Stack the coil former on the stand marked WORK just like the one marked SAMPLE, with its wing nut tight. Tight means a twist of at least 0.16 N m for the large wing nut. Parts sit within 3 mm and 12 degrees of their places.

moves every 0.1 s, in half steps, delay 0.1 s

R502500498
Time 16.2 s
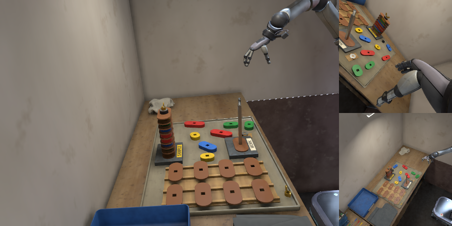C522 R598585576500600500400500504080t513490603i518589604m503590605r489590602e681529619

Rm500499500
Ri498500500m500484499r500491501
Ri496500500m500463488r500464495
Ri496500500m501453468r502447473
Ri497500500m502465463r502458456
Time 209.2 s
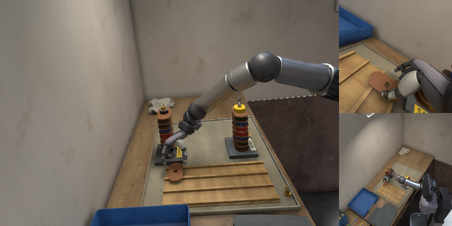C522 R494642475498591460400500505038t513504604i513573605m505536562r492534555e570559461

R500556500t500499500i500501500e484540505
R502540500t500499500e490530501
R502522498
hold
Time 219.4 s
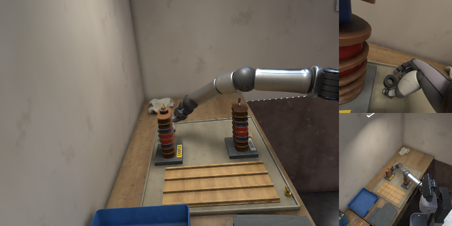C522 R485651540478591465415500553029t512510605i513568606m505537562r492534555e565579499

Rt501505499i501494499m500500499r500500499
Rt500501500i500498500m500500501r499500500
Ri500501500m500500501
Rt500503500i500497500r500500501
Rt500505500i500495500
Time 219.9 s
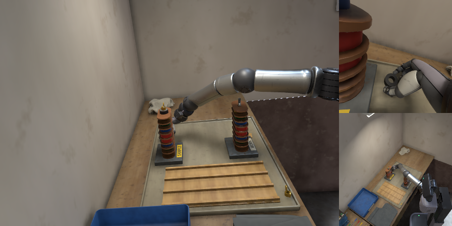C522 R485652540478591466415500553025t512513604i513564605m505537563r491534555e566580500

hold
Rt500504500i500496500
Rt500504500
Rt500503499i500496499m500500499r500500499
Rt501507498i501492498m500500498r500500498
Rt501510498i501488497m500500497r500500497
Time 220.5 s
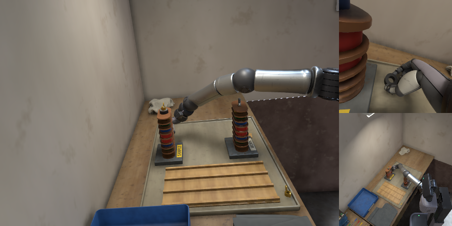C522 R485652540478591466415500553017t512518604i513559605m505537562r492534555e566580500

R502494500t501511498m500500497
R506472501m500500497r500500498
R513442507t501511498m500500497r500500498e501462490
R523410516r500500498
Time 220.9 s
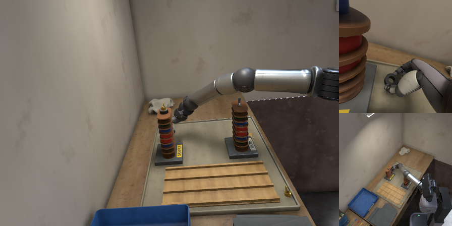C522 R485650540478591466415500553016t513519604i513558605m505537558r492534552e566579500

R535386527m500500497r500500498
R546376538
R554374545m500500498r500500498
R561378553500496498500m500500498r500501498e529428511
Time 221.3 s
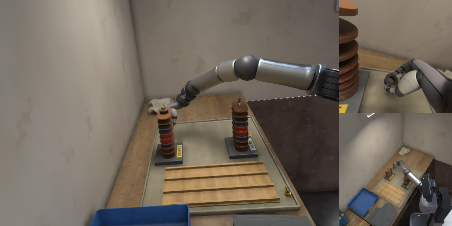C522 R490634544478591466415499553016t513519604i512558605m505537555r492534550e567568498

R565380554500490498500e530440521
R569384558500482500500e533450535
R572390562500478500500t500511498m500501499r500501499
R574392564500476500500
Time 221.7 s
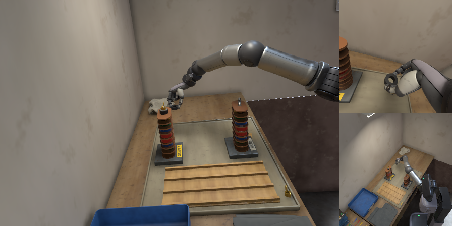C522 R500615553480591464412500548016t513519604i512558605m505537553r492535548e572557501

R576396566500476500500
R578398567500478500500
R578404565500480500500
R569418556500484498500
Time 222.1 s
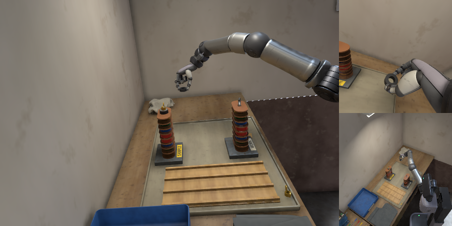C522 R511599564485591462407500537016t512519604i512558605m505538553r492536548e579552510

R556436545
R537460527
hold
hold
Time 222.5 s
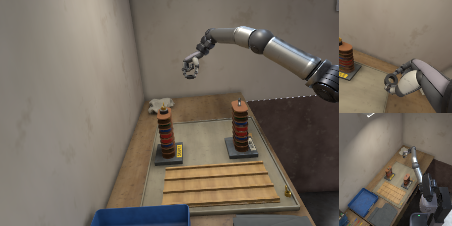C522 R520589571488591461405500531016t512519604i512558605m505538553r492536548e585551518

hold
hold
B500501500
B499506500
B498517500
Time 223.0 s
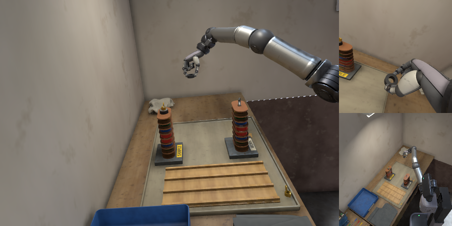C522 R520589571488591461405501531016t512519604i512558605m505538553r492536548e586551519

B496529500
B495541500
R505492492 B494550501
B493558501
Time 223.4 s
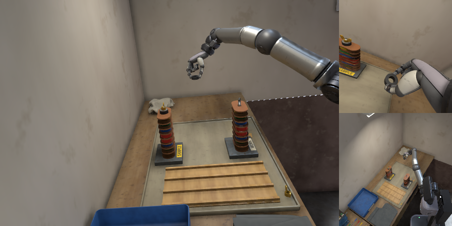C522 R526589562488591461405501531016t512519604i512558605m505538553r492536548e592550509

B492563500
B492566500
B492567500
B492565501
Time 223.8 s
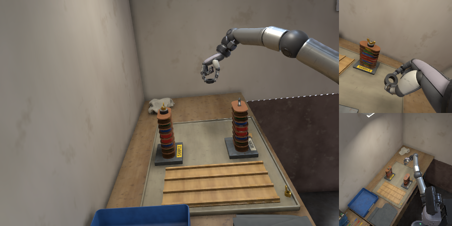C522 R540588540488591461405501531016t512519604i512558605m505538553r492536548e606551488

B492561500
B493555500
B494547500
B496537501
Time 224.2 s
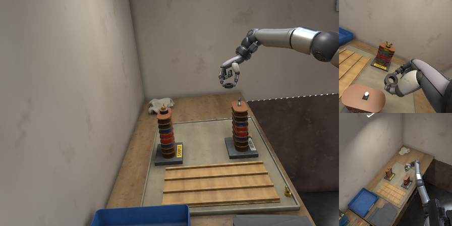C522 R555588518488591461405500531016t512519604i512558605m505538553r492536548e620551466

B497525501
B499513500
hold
hold
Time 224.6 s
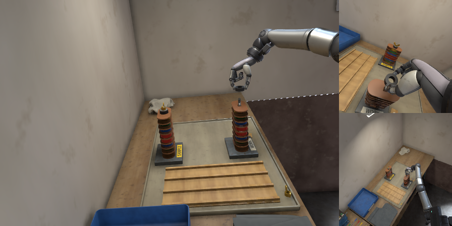C522 R562588507488591461405500531016t512519604i512558605m505538553r492536548e627551456

hold
hold
hold
hold
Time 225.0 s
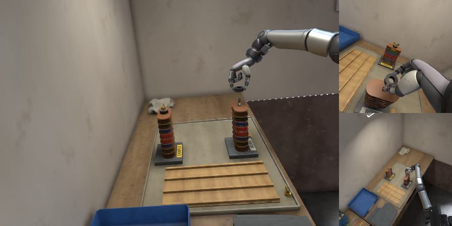C522 R561589509488591461405501531016t512519604i512558605m505538553r492536548e627551456

hold
R500502498
R502512498
R502526500498500498500
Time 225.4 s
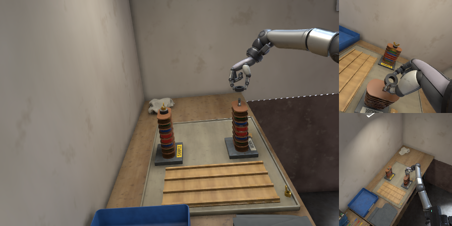C522 R561589508488591461405501531016t512519604i512558605m505538553r492536548e627551456

R500536502
R500540502
R500540500
R502538498
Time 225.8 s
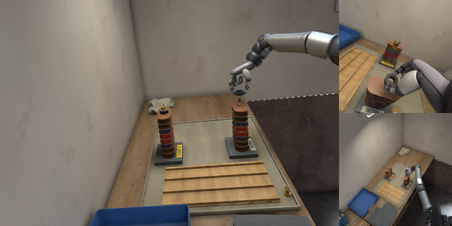C522 R561593509489591460405502531016t512519604i512558605m505538553r492536548e626553457

R502536498
R502536498
R502536498
R502532498
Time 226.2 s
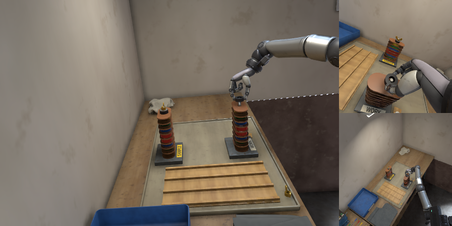C522 R561600509489591460405502531016t512519604i512558605m505538553r492536548e625554457

R502522498
hold
hold
hold
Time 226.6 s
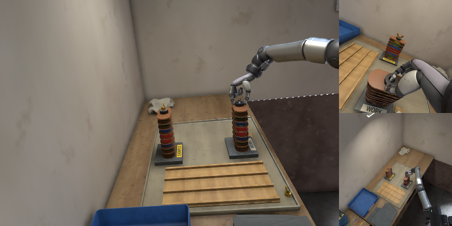C522 R561604509489591460405502531016t512519604i512558605m505538553r492536548e625555457

hold
Rt500510498i502492499r500501499
Rt500502500i501502501m500500501
Rt500488502i500513502m500499504r500499502
Rt500475500i499526499m500500506r500498505
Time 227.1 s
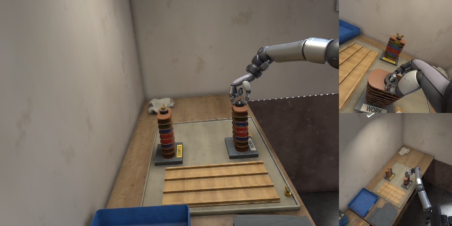C522 R561604509489591460405502531017t512519604i513559606m505538553r492536547e625555457

Rt501475499i500527498m500499507r500499506
Rt501482498m500499506r500499505
Rt501491498r500499504
hold
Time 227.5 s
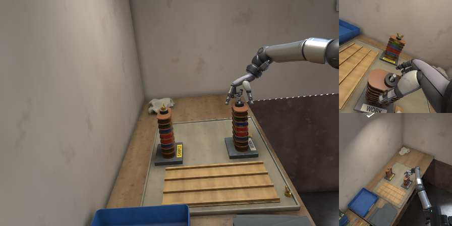C522 R561604509489591460405502531056t513493604i513587604m505536561r492535553e625555457

hold
R508482519500502500500t500501500i499500500
R518472545502504500500
R531488576506510497500
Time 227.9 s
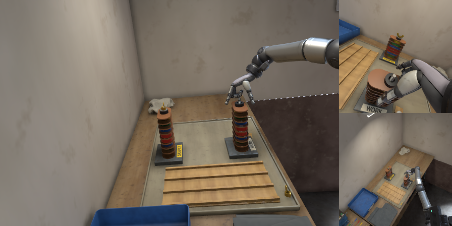C522 R561604509489591460405502531059t513490603i513587604m505536562r492534555e625555457

R540520593510518495500
R542562593513526493500
R537592581517532492500
R532614565519536492500e486530499
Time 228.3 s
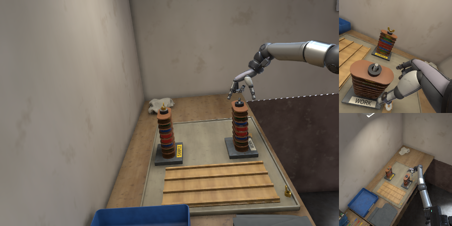C522 R566605523488593465408502539058t513491603i512587604m505536562r492534555e629562466

R527626552519536492500e479532492
R521634538519534490500
R517636529517532492500
R514620517513524493500
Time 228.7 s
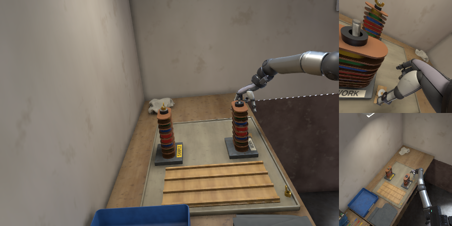C522 R570624533486596477417501555058t513491603i512587604m505536562r492534555e627566465

R509596507
R506560501
hold
R502510498502502500500
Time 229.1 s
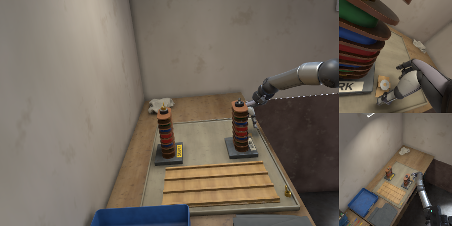C522 R572641535487598483423501564058t513491603i512587604m505536562r492534555e626572466

hold
hold
hold
R500518498t500505501i501496501
